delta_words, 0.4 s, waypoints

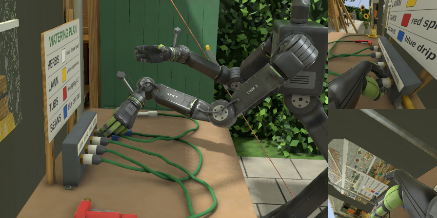R -42 291 1825, -14 -16 -98, -99 3 14, 96, tips 15 -12 123, 21 106 124, 4 106 125, -13 107 122, -28 104 102. L -192 522 1466, -69 72 -3, -4 1 100, 20, tips 8 -29 124, 25 -62 125, 8 -66 126, -10 -43 56, -22 -42 51. Camera 600, 1 28 96, 100 -3 0

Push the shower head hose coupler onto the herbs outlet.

R right 2 up 1 near 1 tipaway 0 L right 1 down 1 tipaway 0 close 15t511464485i497517494m498519491r500500500l501500500
